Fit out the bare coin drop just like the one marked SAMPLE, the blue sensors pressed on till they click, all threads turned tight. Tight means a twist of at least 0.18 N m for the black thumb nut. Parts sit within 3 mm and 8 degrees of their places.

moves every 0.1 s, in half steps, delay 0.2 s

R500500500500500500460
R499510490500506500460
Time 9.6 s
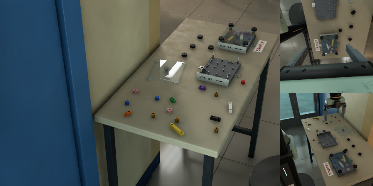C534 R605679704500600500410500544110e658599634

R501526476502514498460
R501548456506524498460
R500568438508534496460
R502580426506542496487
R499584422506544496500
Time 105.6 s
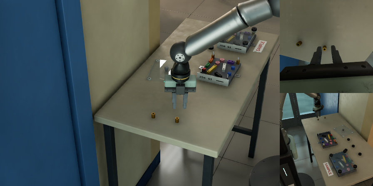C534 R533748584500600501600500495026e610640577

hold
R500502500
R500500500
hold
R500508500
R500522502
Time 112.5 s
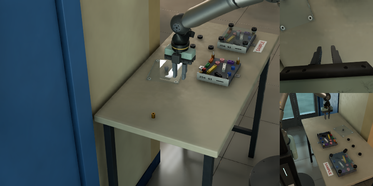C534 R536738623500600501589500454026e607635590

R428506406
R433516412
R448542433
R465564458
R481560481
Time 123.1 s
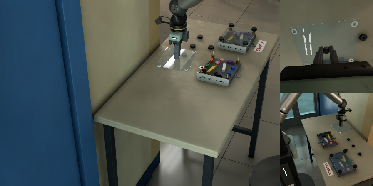C534 R537742670499600500533500594017e601631632

R616500493500512498500
R614500493500512498500
R604502494500510498500
R588506495500508500500
R560512496500506500500
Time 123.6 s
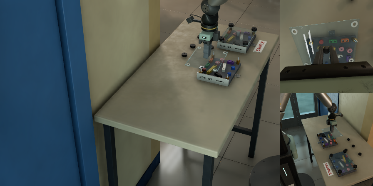C534 R572741668500600500544500590017e618616630

R532514498500504498500
R512510499
hold
R502500500
hold
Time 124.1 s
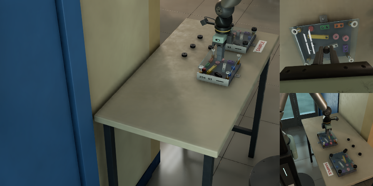C534 R584744667500600500548500588017e623612631

R500500500
R500508500
R500518500
R500526500
R500526500
R500516500
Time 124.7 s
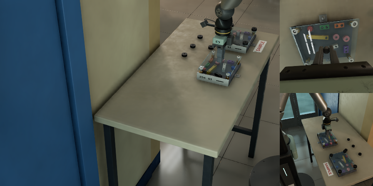C534 R584746667500600500548500588017e622613632

hold
hold
R500502500500500500510
R500502500500500500506
hold
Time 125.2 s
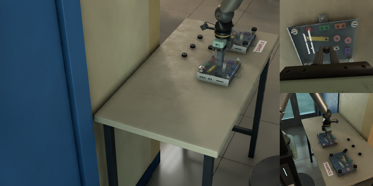C534 R584750667500600500548500588017e619615633

hold
R500488500
R500466500
R489462523500498500514
R470478568500492500500
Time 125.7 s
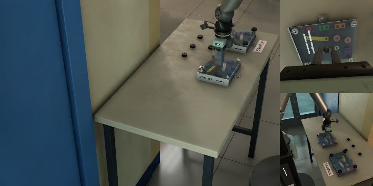C534 R584748667500600500548500588023e620615633

R458494601500486500500
R456498609500486500500
R454500609500486500500
R454502611500486500500
R456502609500486502500
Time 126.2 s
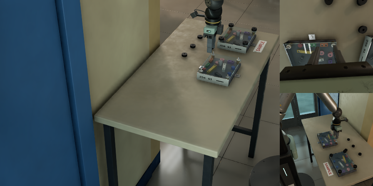C534 R576743686500600500540500592037e617618641

R454500609500486502500
R458512601502488500500
R467536582502490500500
R477546553500492502500
R487542525
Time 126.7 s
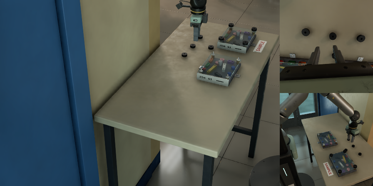C534 R563746719501600500527500596037e609633659

R496528504
hold
R500502500
hold
hold
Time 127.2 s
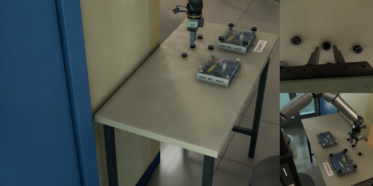C534 R560753724500600500524500597037e605642666

R500512500500502500500
R500524500500504500500
R500528500
R500522500
R500512500
R500504500
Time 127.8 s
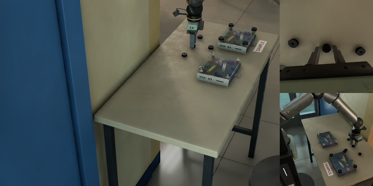C534 R560758724500600500526500597037e604644667

hold
R500500500500500500463
hold
hold
hold
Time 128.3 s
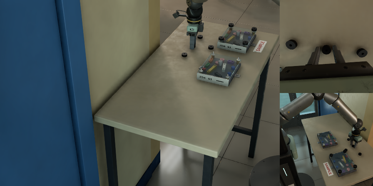C534 R560759724500600500526500597036e604645667

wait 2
R500478500e501490488
R502450500500498500500
R506422494500488500500
R515406485500474500500
R532420468500446500500
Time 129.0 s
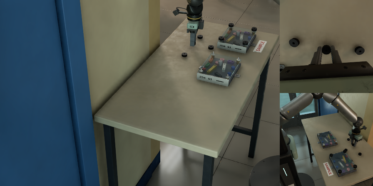C534 R560756724500600500526500597024e605642665

R547450453500420498500
R553476447500406498500
R555492443500402500500
R557500443500402500500
R557500445500402498500
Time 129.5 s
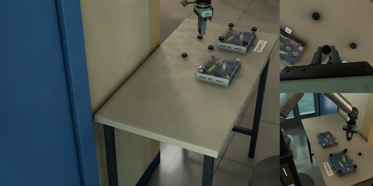C534 R569737716500600500476500597024e618624659

R555500445500402498500
R555500443500400500500
R555500443500400500500
R557500445498402500500
R557500445498402498500
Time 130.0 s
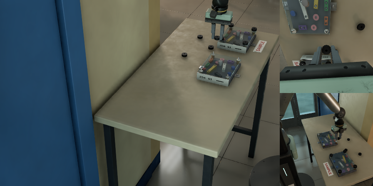C534 R586736698500600501404500527024e634613656

R555500445500404500500
R549502447500412500500
R543506455500424498500e536488498
R530514470500446498500e527496512
R517516485498470500500e513502517
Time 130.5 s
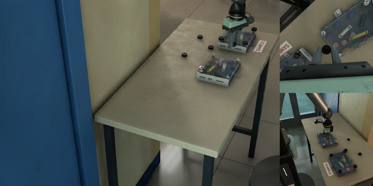C534 R601737683499600500421500439024e647606652

R506512492498488500500e505504512
Re500502506
R500500500500500500500
hold
R500502500
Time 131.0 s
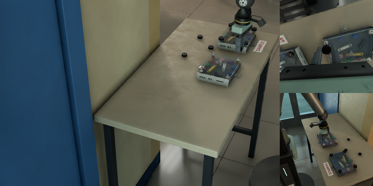C534 R606740678500600500441500419024e651606655

R500518500
R500532500e488516531
R500534502e490518537
R502528500e490516531
R500522500e491512523
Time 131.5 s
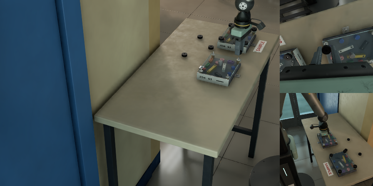C534 R606744678500600500441500419024e649608658

R500516500e493510516
R500514500e495508514
R500512500500508500500e495508510
R500508500500548500500
R500506500500592500500
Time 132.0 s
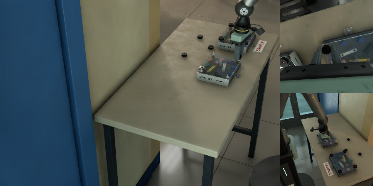C534 R606749678500600500441500419024e647611665

R500506500500612500500
R500506500500616500500
R500506500500616500500
R500506500500616500500
R500506500500616500500
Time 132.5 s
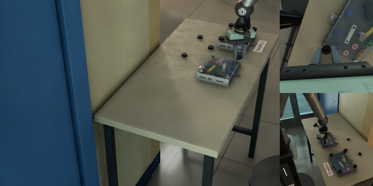C534 R606750678500600500400500498024e642610659

R500506500500616500500
R500506500500616500500
R502506500500616500500
R502506500500616500500
R502506500500616500500
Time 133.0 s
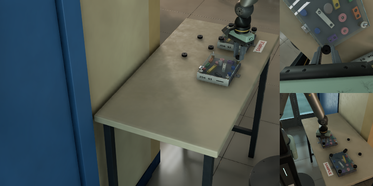C534 R606750678500600500454500589024e636610652

R502506500500616500500
R502506498500616500500
R500506498500616500500
R500506498500614500500
R500506498498616500500
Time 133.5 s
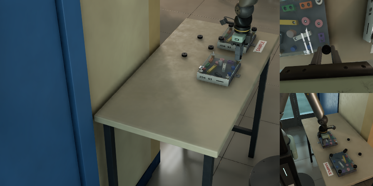C534 R606750678499600500559500581024e630611644

R500506498498616500500
R500504498500616500500
R500504498500616500500
R500504498498616500500
R500504498500616500500
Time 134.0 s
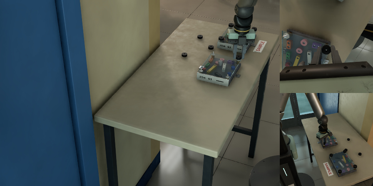C534 R606750678500600500599500483024e623613636

R500504498500614500500
R500504498500614500500
R500504500500616500500
R500504500500616500500
R500504500500616500500
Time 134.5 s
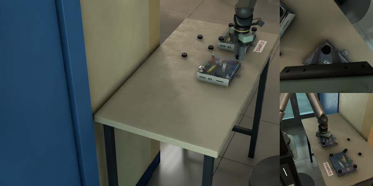C534 R606750678500600500529500404024e615618626

R500504500500616500500
R500504500500616500500
R500504500500616500500
R500504500500614500500e466544464
R500504500500606500500
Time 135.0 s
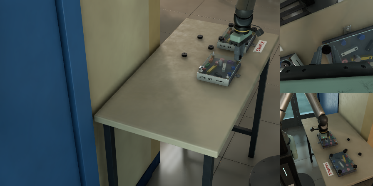C534 R606750678500600500427500432024e607626615

R500504500500566500500
R500504500500524500500
hold
hold
R500504500500500500510
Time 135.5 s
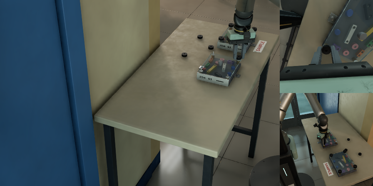C534 R606750678500600500401500488024e601633609

R500504500500500500508
R500502500500492500500
R500498500500452500500
R500498500500410500500
R500498500500392500500
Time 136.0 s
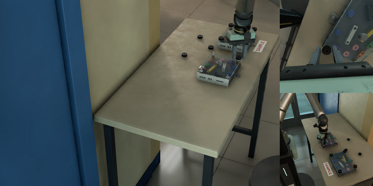C534 R606750678500600500402500480032e601633609

R498498500500388500500
R500500500500390500500
R500500500500390500500
R500500500500388500500
R500500500500390500500
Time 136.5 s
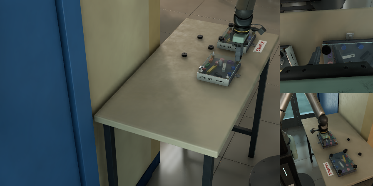C534 R606750678500600500468500405032e608625617

R500500500498390500500
R500500500498388500500
R500500502500390500500
R500500500500390500500
R500500500500390500500
